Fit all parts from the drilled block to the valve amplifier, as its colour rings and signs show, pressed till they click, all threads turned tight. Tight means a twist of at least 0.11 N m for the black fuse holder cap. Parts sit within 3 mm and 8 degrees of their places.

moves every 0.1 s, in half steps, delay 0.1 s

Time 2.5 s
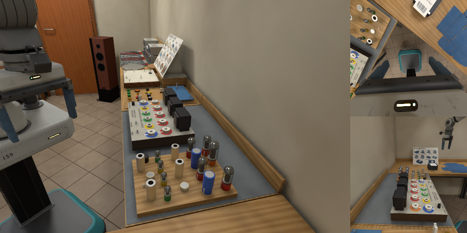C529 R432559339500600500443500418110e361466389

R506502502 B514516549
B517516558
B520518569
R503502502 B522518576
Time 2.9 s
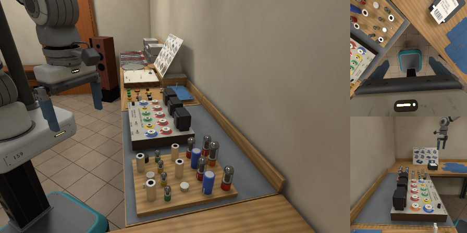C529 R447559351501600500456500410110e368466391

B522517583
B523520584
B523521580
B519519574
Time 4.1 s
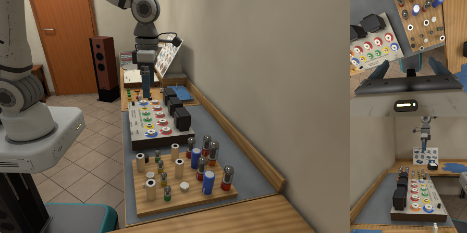C529 R480560399500600500500500400110e392466401

hold
hold
hold
hold
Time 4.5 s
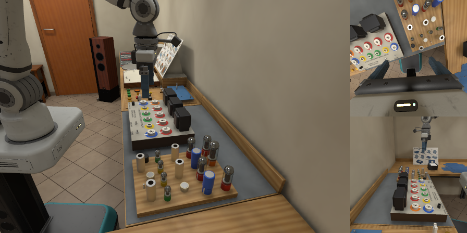C529 R480559399500600500499500400110e392466400

R520500489500496500500 B500500500
R545502477500490500500
R571508464500486500500
R577506461500482500500
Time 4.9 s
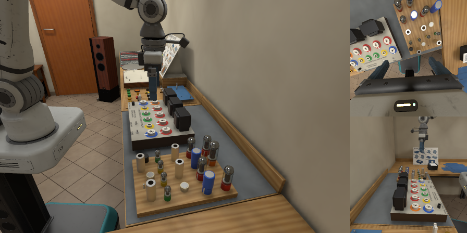C529 R487560394500600500503500400110e397467399

R584502458500478500500
R594508455500478500500
R583508460498482499500
R566502467498486499500
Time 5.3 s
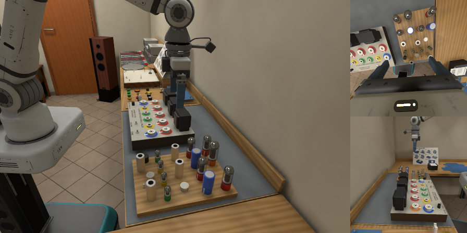C529 R505561385500600501518501402110e414474396

R546500478498490499500
R530502484498492499500
R513500492
hold
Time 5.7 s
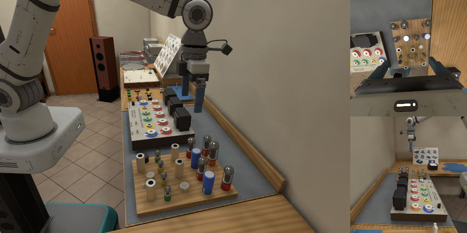C529 R513562381500600500526500403110e423480394

hold
R500500500
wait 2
R512490503500496500460
R525482510502490501460
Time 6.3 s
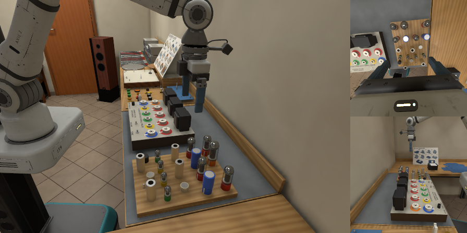C529 R514562381500600499526499403110e423480393

R535486512502478501460
R539496514500468500460
R540500515500462500460
R540500515500460500467
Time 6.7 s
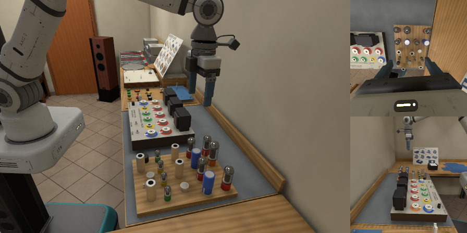C529 R520559383500600500540500408083e429484394

R540500515500462500500
R539504514501462498500
R539518514501462498500
R540538513500464500500
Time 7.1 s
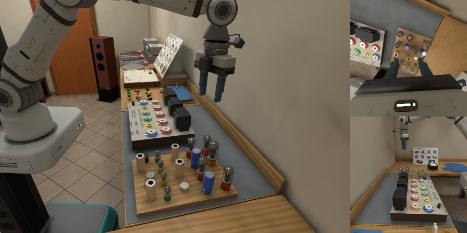C529 R529560387500600500564500423050e436490395

R537568513500474500500
R531594511500484500500
R519608508500492500500
R512608503
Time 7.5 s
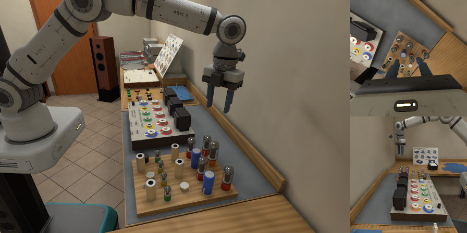C529 R536573389499600500578500438050e445498396

R506594502
R502578501
R500554500
R500534500
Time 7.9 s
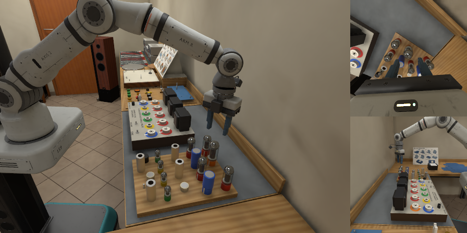C529 R538594390499600500579500439050e450505396

R500514500
hold
hold
hold
hold
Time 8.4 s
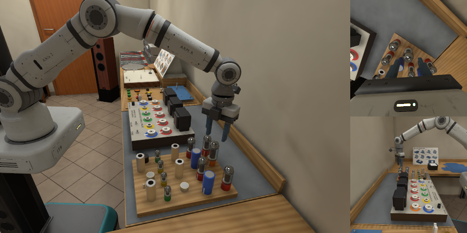C529 R538598390500600500579500439050e451506396

R497518501
R496538499
R497556501
R500560500501500498500
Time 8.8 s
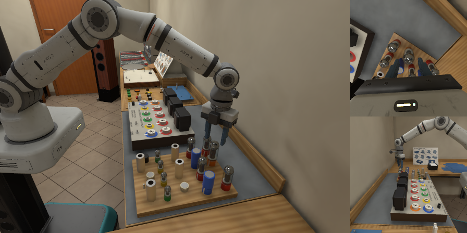C529 R538604390499600500579500439050e452507396

R500554500
R500538500
R500518500
hold
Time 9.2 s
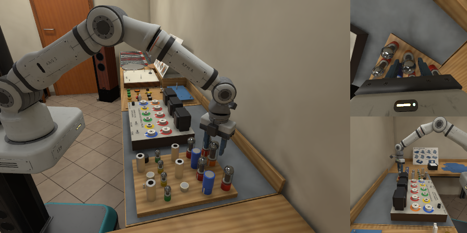C529 R538614390500600500579500439050e454512395

hold
R500500500500500500460
R500500500500500500460
R500500500500500500460
R500498500500500500460
